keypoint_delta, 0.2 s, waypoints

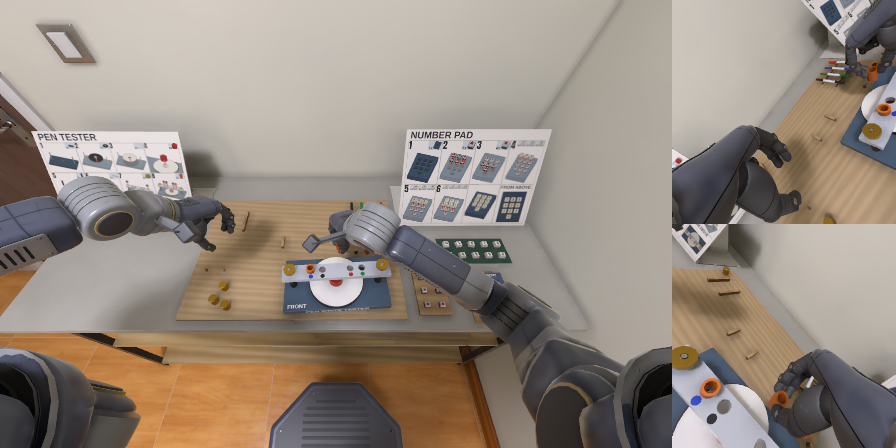R 11 537 354, -1 100 0, -31 0 95, 13, tips 15 34 124, 23 61 125, 6 62 125, -10 43 56, -22 41 51. L -261 466 330, 0 100 0, -38 0 -93, 38, tips 15 -20 125, 24 -74 125, 6 -73 125, -10 -40 66, -21 -39 59. Base. Head 0 52. Camera 676, 0 79 62, 100 0 0

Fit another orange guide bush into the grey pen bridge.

R465483462493501511509501489t502514495i499492498m500493497r500500500l501499501 L500500500499500497502500505t500501500m500500500r500500500l500500500 B500500500
